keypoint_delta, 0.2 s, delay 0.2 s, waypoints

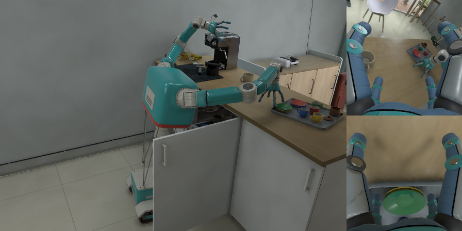R 645 728 1781, 5 100 1, 100 -5 -3, 126, tips 0 -73 123, 73 0 123, 0 73 123, -73 0 123. L 381 378 2170, 95 24 -19, 19 -95 -26, 120, tips 0 67 123, 66 0 123, 0 -66 123, -67 0 123. Base. Camera 1618, 1 43 90, 100 -3 0

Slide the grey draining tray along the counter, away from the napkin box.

R508518501487493497487509497t500500500i500500500m500500500r500500500 L500500500500505500501497498t500500500i500500500m500500500r500500500
